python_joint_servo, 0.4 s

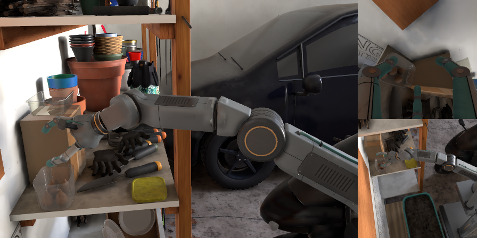R joints -68 56 33 -14 34 57, 405 810 174, 38 79 -48, 88 -15 44, 90, tips 0 -55 150, 45 26 150, -45 26 150. Torso joints 592. Camera -499 603 516, 95 -13 -30, -14 -99 -2
arm.servo_j([-1.181, 0.981, 0.575, -0.246, 0.597, 0.998])
arm.gripper.move(0.090)
arm.move_thumb(0.000, -0.055, 0.150)
arm.move_index(0.045, 0.026, 0.150)
arm.move_middle(-0.045, 0.026, 0.150)
torso.move(0.592)

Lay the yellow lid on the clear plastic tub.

arm.gripper.move(0.142)
arm.move_thumb(0.000, -0.108, 0.128)
arm.move_index(0.096, 0.055, 0.129)
arm.move_middle(-0.095, 0.056, 0.129)
